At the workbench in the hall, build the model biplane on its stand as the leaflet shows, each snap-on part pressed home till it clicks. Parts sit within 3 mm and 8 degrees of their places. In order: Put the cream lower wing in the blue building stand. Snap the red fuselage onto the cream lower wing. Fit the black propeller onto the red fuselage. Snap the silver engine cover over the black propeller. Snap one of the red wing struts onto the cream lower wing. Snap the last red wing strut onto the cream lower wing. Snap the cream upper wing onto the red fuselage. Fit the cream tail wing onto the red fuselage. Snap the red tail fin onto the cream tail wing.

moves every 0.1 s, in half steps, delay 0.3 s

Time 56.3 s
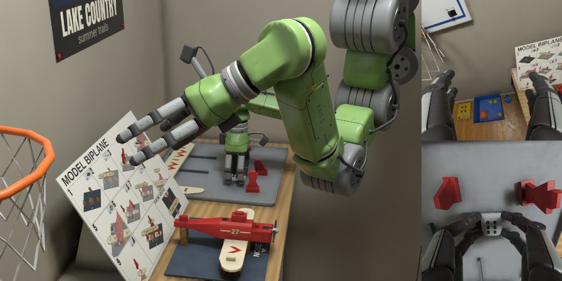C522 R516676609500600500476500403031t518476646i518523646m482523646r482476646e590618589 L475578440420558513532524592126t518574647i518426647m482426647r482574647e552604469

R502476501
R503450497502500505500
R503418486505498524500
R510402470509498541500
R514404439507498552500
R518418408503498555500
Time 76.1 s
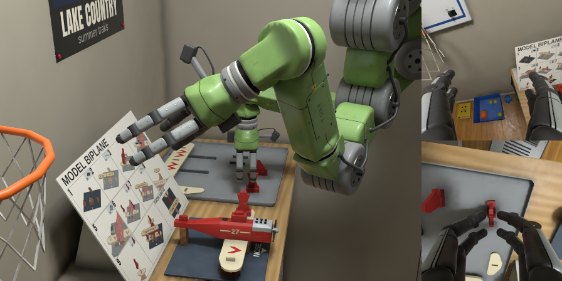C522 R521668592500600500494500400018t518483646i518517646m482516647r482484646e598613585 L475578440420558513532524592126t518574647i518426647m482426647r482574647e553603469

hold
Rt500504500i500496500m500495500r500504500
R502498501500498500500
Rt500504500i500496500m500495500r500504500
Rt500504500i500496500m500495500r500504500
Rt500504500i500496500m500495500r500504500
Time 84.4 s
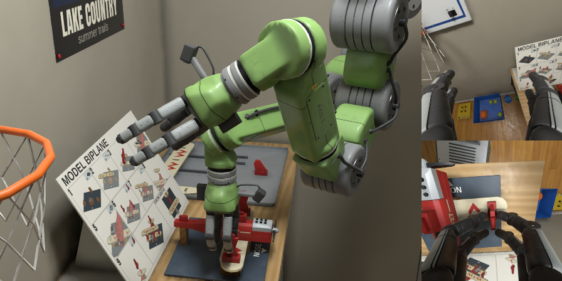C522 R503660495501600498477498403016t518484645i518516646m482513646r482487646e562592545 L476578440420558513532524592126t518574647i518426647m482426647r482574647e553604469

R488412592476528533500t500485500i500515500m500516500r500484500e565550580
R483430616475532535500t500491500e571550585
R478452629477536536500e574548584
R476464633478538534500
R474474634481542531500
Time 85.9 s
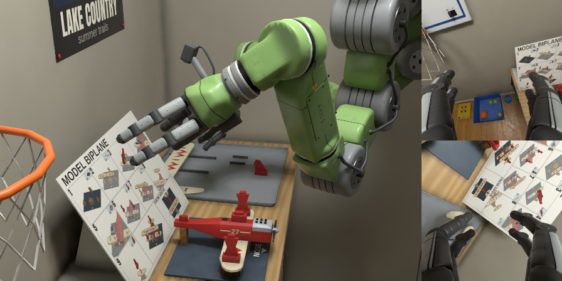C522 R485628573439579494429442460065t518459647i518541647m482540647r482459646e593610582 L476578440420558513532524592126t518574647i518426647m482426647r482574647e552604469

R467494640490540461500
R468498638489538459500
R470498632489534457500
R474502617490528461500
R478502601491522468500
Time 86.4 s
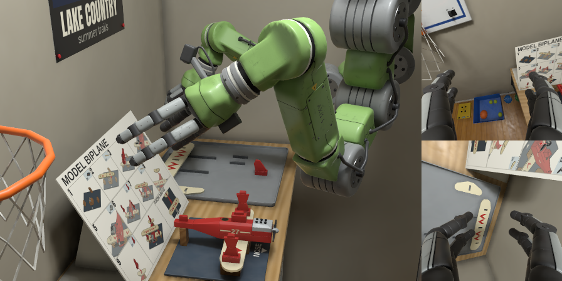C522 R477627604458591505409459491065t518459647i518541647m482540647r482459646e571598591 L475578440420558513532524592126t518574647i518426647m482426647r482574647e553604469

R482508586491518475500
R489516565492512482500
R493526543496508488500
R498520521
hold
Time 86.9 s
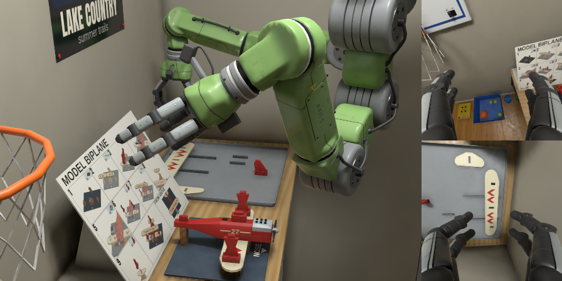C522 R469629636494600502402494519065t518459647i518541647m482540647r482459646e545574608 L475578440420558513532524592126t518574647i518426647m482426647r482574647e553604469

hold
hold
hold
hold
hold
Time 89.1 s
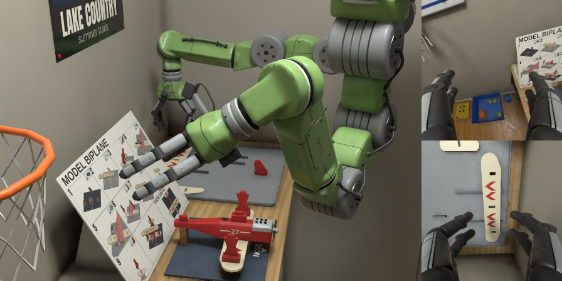C522 R468647642500600500403500523065t518459647i518541647m482540647r482459646e540582612 L475592440420558513532524592126t518574647i518426647m482426647r482574647e554617470

R502540501e497540501 L503538499e498540499
R504538502e497540501 L504538500e498540499
R504530500e499536502 L504530502e497536497
R504514500e499522502 L504516502e495524496
Re496510500
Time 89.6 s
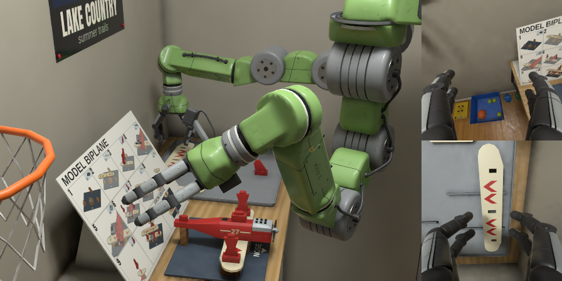C522 R468659641500600500403500523065t518459647i518541647m482540647r482459646e540593612 L475604440420558513532524592126t518574647i518426647m482426647r482574647e554628470

R502498501
hold
hold
R504518500
R505536498
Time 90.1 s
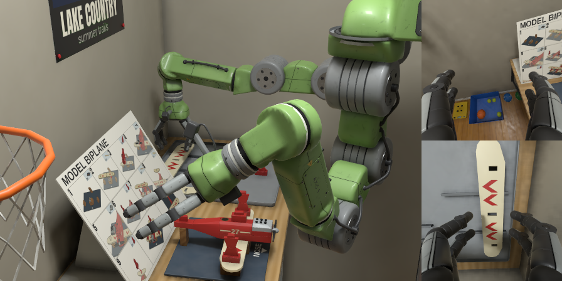C522 R468663642500600500403500523065t518459647i518541647m482540647r482459646e540599612 L476608440420558513532524592126t518574647i518426647m482426647r482574647e553633469

R507548499 L502498501
R504548500
R504540502
R504528502
R502512501
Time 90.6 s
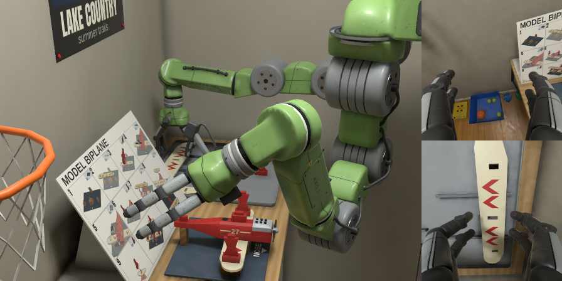C522 R468669641500600500403500523065t518459647i518541647m482540647r482459646e540601612 L476608440420558513532524592126t518574647i518426647m482426647r482574647e553633469

R503504499
hold
hold
hold
hold
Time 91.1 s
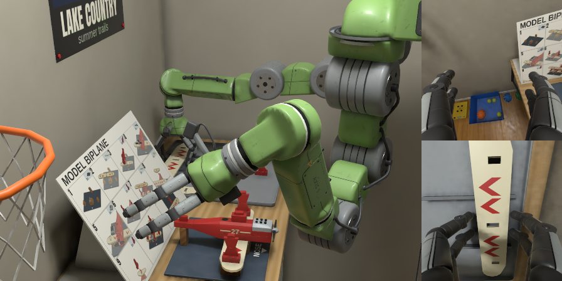C522 R468675641500600500403500523065t518459647i518541647m482540647r482459646e540603612 L475608440420558513532524592126t518574647i518426647m482426647r482574647e553633469

R504498502
R504496502
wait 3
Rt500506500i500494500m500495500r500506500
Rt500510500i500490500r500510500
Rt500505500i500495500m500495500r500505500
Rt500505500i500495500m500495500r500505500
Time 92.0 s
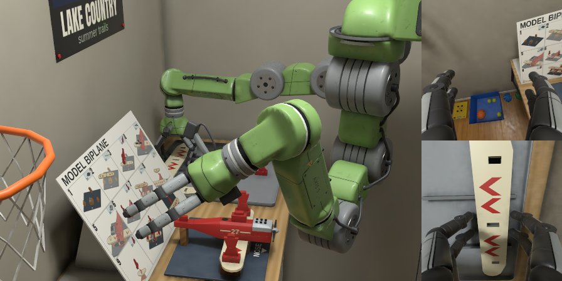C522 R469675641500600500403500523065t518459647i518541647m482540647r482459646e540603612 L475608440420558513532524592126t518574647i518426647m482426647r482574647e553633469

Rt500500499i500500499m500495500r500500501
Rt500507498i500490498m500491498r500509498
Rt500521494i500470491m500472492r500529491
Rt500534488i500455482m500456482r500546480
Rt500536485i500451477m500452477r500549476
Rt500535486i500452478m500453478r500547478
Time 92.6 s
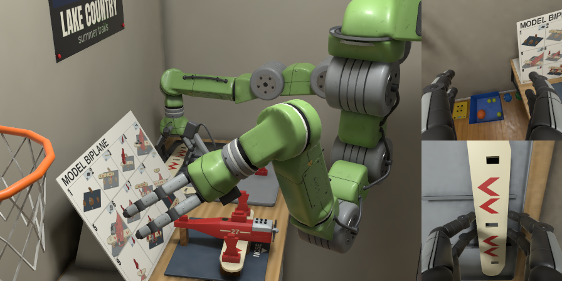C522 R469675641500600500403500523052t518466646i518534646m482534647r482466646e540603612 L475608440420558513532524592126t518574647i518426647m482426647r482574647e553633469

Rt500532487i500454480m500455480r500544480
Rt500530489i500456482m500457482r500542482
Rt500529490i500458484m500459484r500540484
R504494500t500528491i500459485m500460485r500539485 L504494502
R504484500t500527491i500460485r500538485e497482503 L504484502e499486502
R503470499m500461485e495466502 L504470502e501470503
R502454501i500461485r500537485e495452502 L503456499e499456502
R504446500e497448501 L504446500e498448499
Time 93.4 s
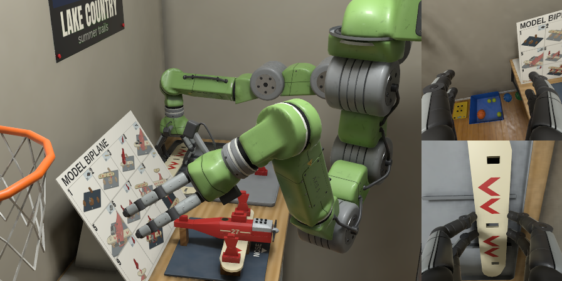C522 R469675641500600500403500523049t518469646i518534646m482534646r482469646e540603612 L475608440420558513532524592126t518574647i518426647m482426647r482574647e553633469

R504438500e499446502 L504438500e497444497
R504444500498500499500e497448501 L504444502e496448498
R504450500e497452503 L502450501e496454498
R504456500e497454501 L502458501e497458501
R504456500e498454499 L502456501e499458502
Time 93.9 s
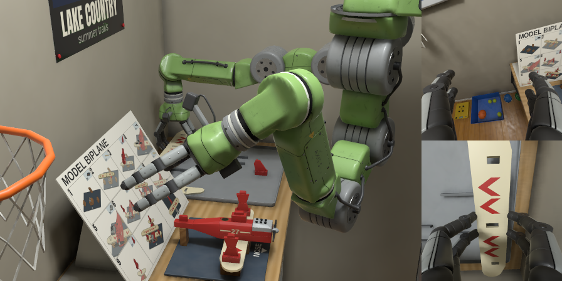C522 R469664641500600500403500523049t518469646i518534646m482534646r482469646e540592612 L476597440420558513532524592126t518574647i518426647m482426647r482574647e553622469

R503454499e497454501 L504454500e499456502
R504454500e497454501 L504454500e500458500
R504458500e497454501 L504458502e499460502
R504466502t500526492i500461486m500462486r500537486e497458501 L504466502e500466504
R502480501e497470501 L504480502e501478507
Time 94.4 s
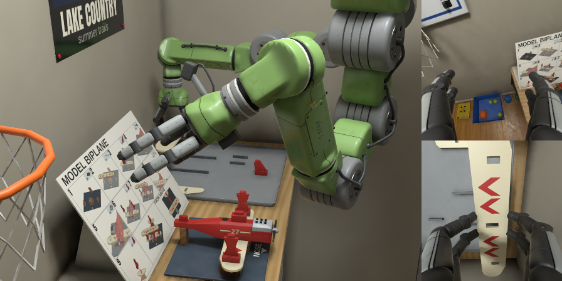C522 R468651641500600499403501523049t518469646i518534646m482534646r482469646e540581613 L475584440420558513532524592126t518574647i518426647m482426647r482574647e553610469

Re498484499
R504498500 L502498501
hold
hold
R504494500
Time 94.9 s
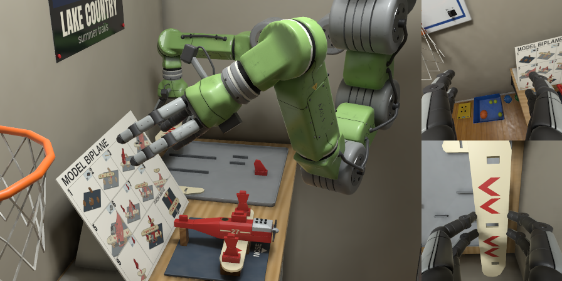C522 R469646641500600499403501523049t518468646i518534646m482534646r482469646e539573613 L476578440420558513532524592126t518574647i518426647m482426647r482574647e553603470

R505474498
R507456492501500503500
R514450465501502507500
R527460433503500510500
R538470407504500512500e565560440
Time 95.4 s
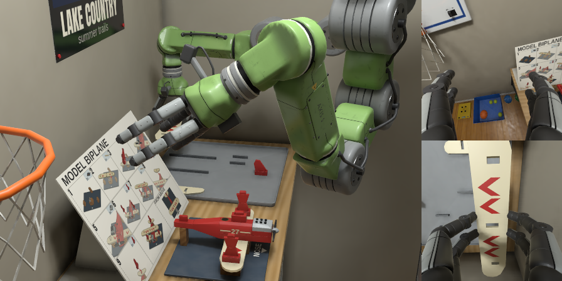C522 R469642641500600500403500523049t518468646i518534646m482534646r482469646e540572612 L475578440420558513532524592126t518574647i518426647m482426647r482574647e553603470

R545478389505500515500e574568431
R548488377502500516500
R547494372500498515500
R547496372498498514500
R547498372495498511500
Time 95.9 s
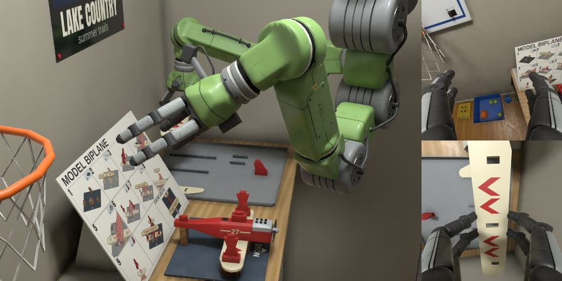C522 R476634621488599503403488523049t518468646i518534646m482534646r482469646e554584600 L476578440420558513532524592126t518574647i518426647m482426647r482574647e553603470

R547500372494498509500
R547500374494498504500
R545500374491498501500
R545502374491498496500
R546504372491498494500
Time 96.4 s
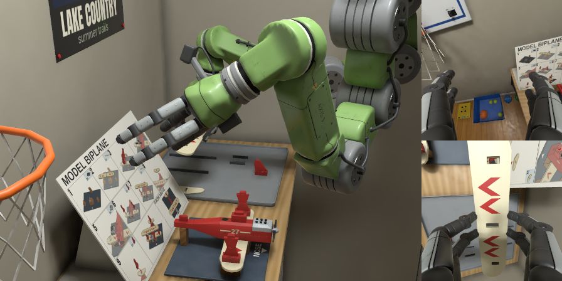C522 R488633588477597502405477521049t518468646i518534646m482534646r482469646e574594586 L475578440420558513532524592126t518574647i518426647m482426647r482574647e553603470

R546504372493500491500
R546504372494500487500
R546506372498498484500e488486461
R543512373499498482500
R543518373501498481500
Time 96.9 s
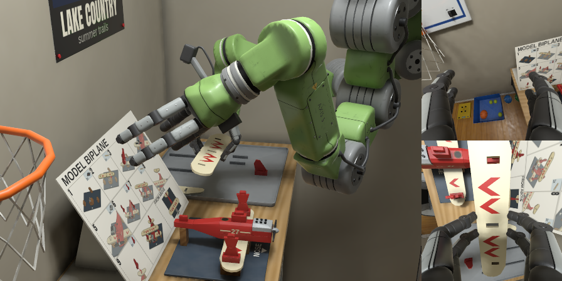C522 R499634556481598497404482522049t518468646i518534646m482534646r482469646e583594577 L475578440420558513532524592126t518574647i518426647m482426647r482574647e553603470

R541530383503500482500
R538548395504500484500
R528558425505500489500
R515560463
R506546491
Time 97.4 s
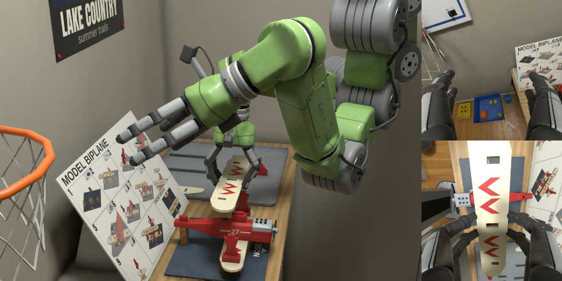C522 R510639524496600499402496521049t518468646i518534646m482534646r482469646e579590565 L475578440420558513532524592126t518574647i518426647m482426647r482574647e553603470

R503524503
R501506503
R502500501
hold
hold
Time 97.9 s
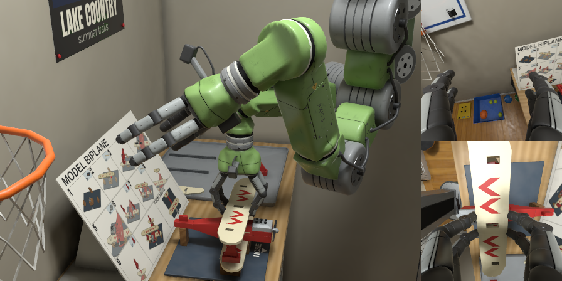C522 R512650517500600501402499521049t518468646i518534646m482534646r482469646e576592560 L475578440420558513532524592126t518574647i518426647m482426647r482574647e553603470

R504502502498498499500
R504504502
R504504502
R502502501
R504504502500498500500
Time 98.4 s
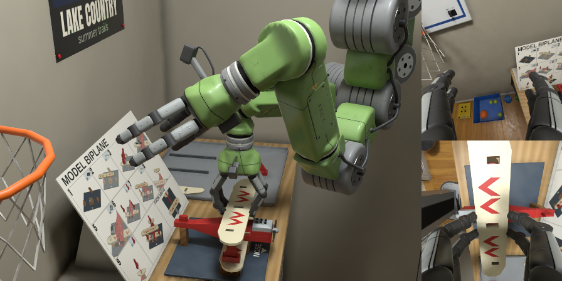C522 R512650517500600500402500520049t518468646i518534646m482534646r482469646e577592560 L475578440420558513532524592126t518574647i518426647m482426647r482574647e553603470

R504506502
R502508501
R502506501
R502506501
hold
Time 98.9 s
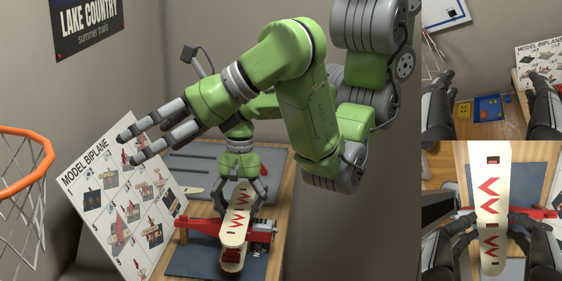C522 R513652517500600500402500519049t518468646i518534646m482534646r482469646e577593561 L475578440420558513532524592126t518574647i518426647m482426647r482574647e553603470

hold
hold
R503504499
R503512499
R503518499
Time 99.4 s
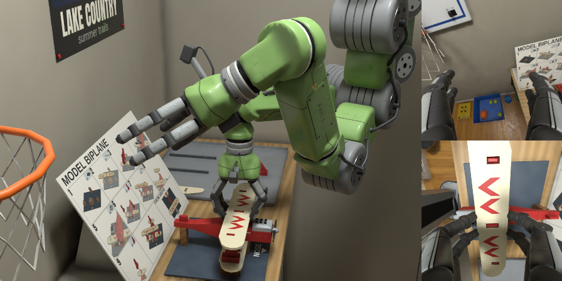C522 R513653517500600500402500519049t518468646i518534646m482534646r482468646e576593561 L475578440420558513532524592126t518574647i518426647m482426647r482574647e553603470

R502526501
R502530501
R502532501t500527491
R503530499
Rt501528490i500460485m500461486r500539485
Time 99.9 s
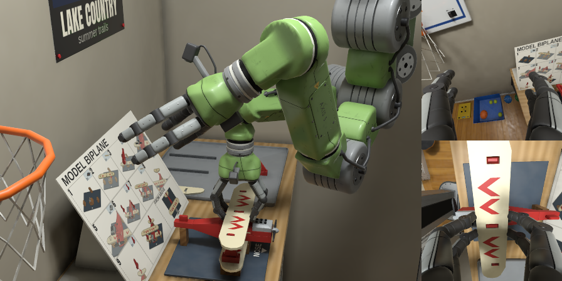C522 R513654517499600499402499519049t518468646i518533646m482533646r482468646e576594560 L476578440420558513532524592126t518574647i518426647m482426647r482574647e553603470

hold
Rt501529490i500459484m500460485r500540484
R503528499t500523493i500468490m500468490r500532489
R503514499t500508498i500488498m500489498r500511498
R503502499t500499500i500500501m500500501r500500501
R503500499t500499500i500501500m500501500r500499500
Rt500498500i500501500m500501500r500499500
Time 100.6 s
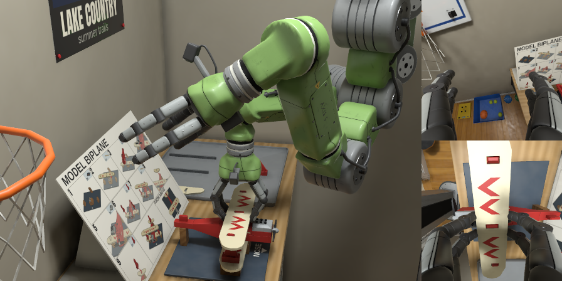C522 R513654517499600500402499519049t519468646i518533646m482533646r482468646e576594560 L476578440420558513532524592126t518574647i518426647m482426647r482574647e553603470

Rt500498500i500502500m500502500r500499500
Rt500495500i500505500m500505500r500494500
Rt500495500i500506500m500506500r500493500
Ri500504500m500504500r500495500
Rt500498500i500501500m500501500
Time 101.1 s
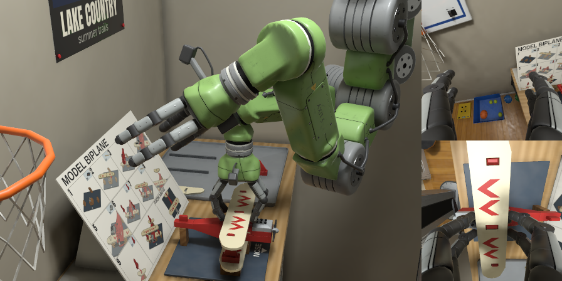C522 R513654517500600500402500519055t518465646i518536646m482536646r482465646e576594560 L475578440420558513532524592126t518574647i518426647m482426647r482574647e553603470

Rt500499501
R501500503
hold
hold
hold
R502482501
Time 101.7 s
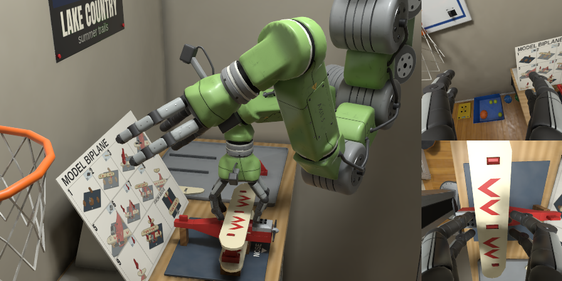C522 R513654517500600500402500519065t518459646i518540646m482541646r482460646e577594561 L475578440420558513532524592126t518574647i518426647m482426647r482574647e553603470

R502468501
R502462501
R504468502e496490498
R504478502e496496498
Re496498498
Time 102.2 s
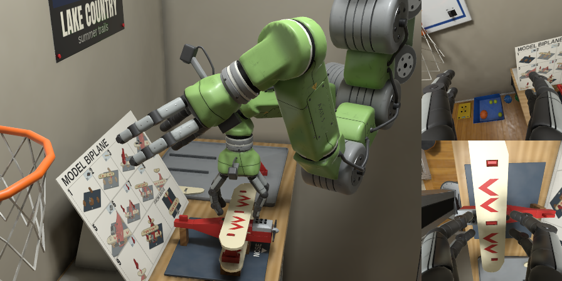C522 R512650517500600500402500519065t518459647i518540646m482540646r482460646e577592561 L475578440420558513532524592126t518574647i518426647m482426647r482574647e553603470

hold
hold
Ri500500501
Rt500495502i500505502m500505502r500495502
Rt500484503i500516503m500516503r500484503
Rt500476502i500526501m500526502r500474502
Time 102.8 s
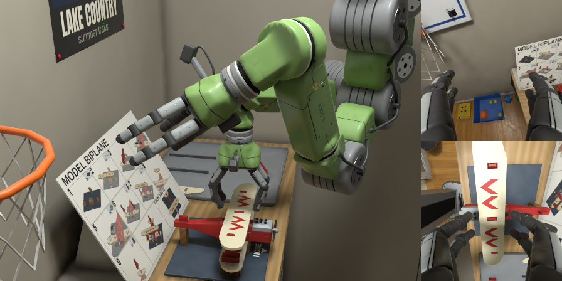C522 R513647517500600500402500519065t518459647i518540646m482540646r482460646e576591561 L475578440420558513532524592126t518574647i518426647m482426647r482574647e553603470

Rt500473499i500528499m500528499r500472499
Rt500482497i500520497
Rt500489497
hold
Rt500499499
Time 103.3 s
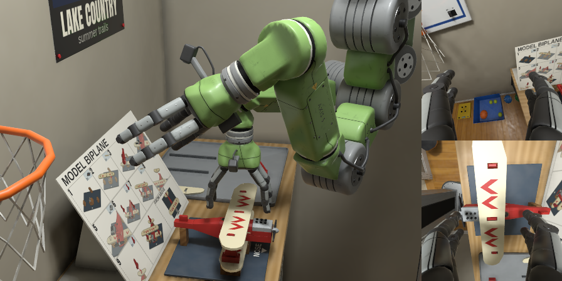C522 R513647517500600500402500519112t518436649i518564649m482564649r482436649e576591561 L475578440420558513532524592126t518574647i518426647m482426647r482574647e553603470

R501496503499502502500t500506500i500497500m500498499r500502499
R498484521495506511500t500514500i500491500m500492499r500508499
R492470542489512521500i500488500m500489499r500511499
R487460570482520538500t500510500i500488500m500489500r500511500
R481456589476528549500t500506500i500489500m500488500r500512500
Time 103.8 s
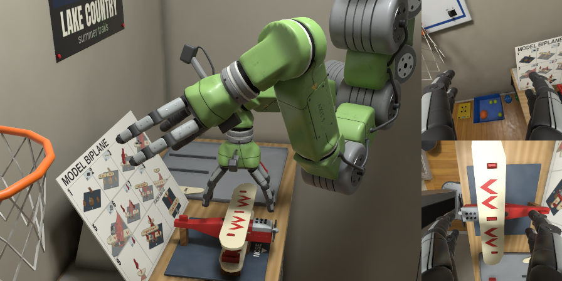C522 R512646518499600500402499520126t518429647i518572647m482572647r482428647e576591561 L475578440420558513532524592126t518574647i518426647m482426647r482574647e553603470

R479456606474534554500t500504500i500488500m500488500r500512500
R475458615473540551500t500504500i500489500m500488500r500512500
R473464621474546543500t500505500i500495500m500495500r500505500
R470470622476550531500t500507500i500496500m500496500r500504500
R469480624482550518500t500501500i500495500m500495500r500505500e532520513 Le500498500
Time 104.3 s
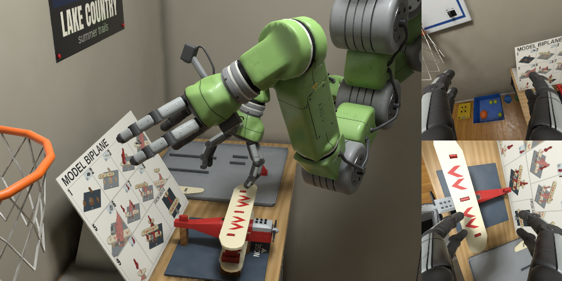C522 R506636538462591485415471544094t518443647i518554647m482554647r482446647e595599576 L476578440420558513532524592126t518574647i518426647m482426647r482574647e553603470

R467488623485552509500t500511500i500476498m500476498r500524498
R469500625489554500500t500501500i500499500m500499500r500501500
R469508625491554494500t500507500i500495500m500495500r500505500
R469524624493552495500t500498500i500512501m500512501r500488501
R469544615494548498500i500507500m500507500
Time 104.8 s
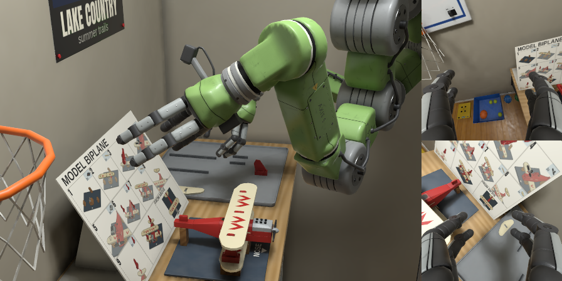C522 R497630569439579492449469580070t518452647i518538646m482538646r482462646e608605583 L476578440420558513532523592126t518574647i518426647m482426647r482574647e553603470

R466568599493544501500r500493500
R463588580491538505500
R461600553494528509500
R461600532496520509500
R465584516
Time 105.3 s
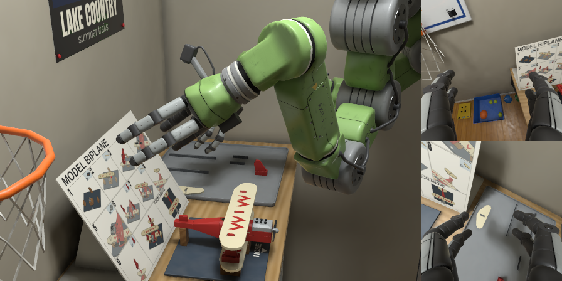C522 R488640597442581511485477596079t518452647i518547647m482547647r482453647e600605584 L475578440420558513532524592126t518574647i518426647m482426647r482574647e553603470

R475560509
R488532504
R497512501
hold
hold
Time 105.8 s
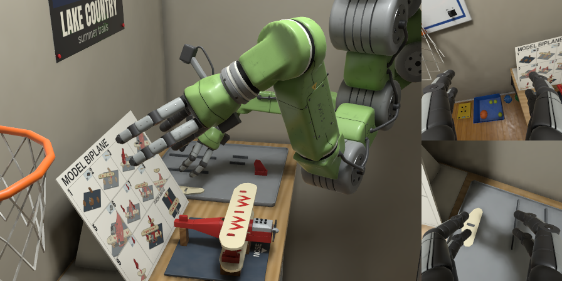C522 R480660604441579515497479598079t518452647i518548647m482547647r482452647e594610585 L475578440420558513532524592126t518574647i518426647m482426647r482574647e553603470

R495510502
R486522503
R481532505
R483536506
R490532504
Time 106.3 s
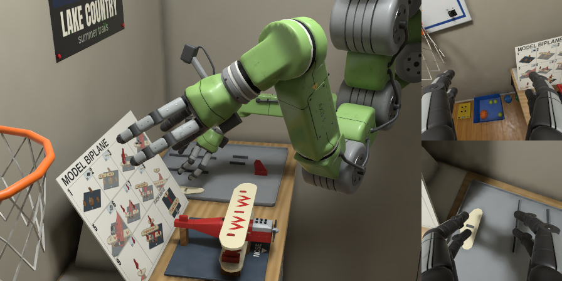C522 R478663604441579516497479598079t518452647i518548647m482548647r482452647e593611585 L476578440420558513532524592126t518574647i518426647m482426647r482574647e553603470

R498524504
R504512506
R506504511
R510504519
R511504526
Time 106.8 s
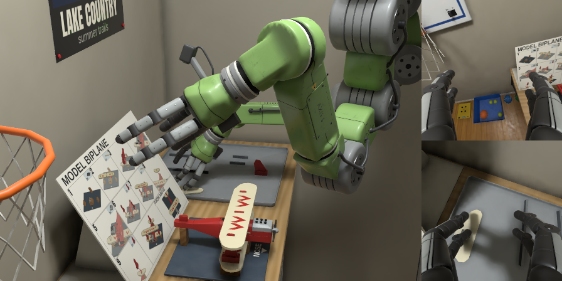C522 R475670605440579515497479598079t518452647i518548647m482548647r482452647e588612586 L475578440420558513532524592126t518574647i518426647m482426647r482574647e553603470

R512504529r500501500
R511504531
R511504531
R511504531
R512504529r500502501
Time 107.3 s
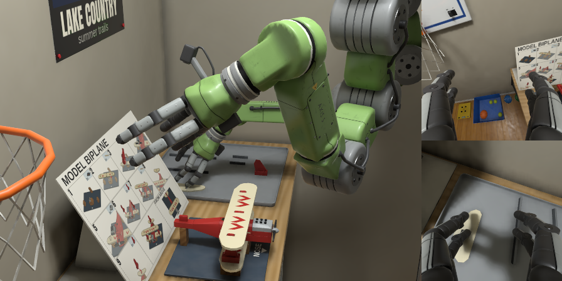C522 R476670610440579515497479598079t518452647i518548647m482548647r482451646e589612587 L475578440420558513532524592126t518574647i518426647m482426647r482574647e553603470

R512504524
R509502515
R506498507
R503488503
R501482503
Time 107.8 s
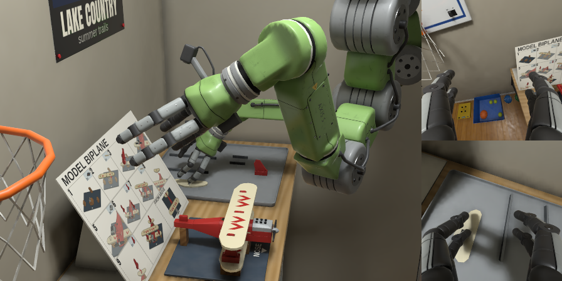C522 R478670616440579515497479598079t518452647i518548647m482548647r482451647e590612589 L476578440420558513532524592126t518574647i518426647m482426647r482574647e553603470

R502482501
Rr500499500
hold
hold
R502486494493506491500t500502500i500497500m500497500r500502500
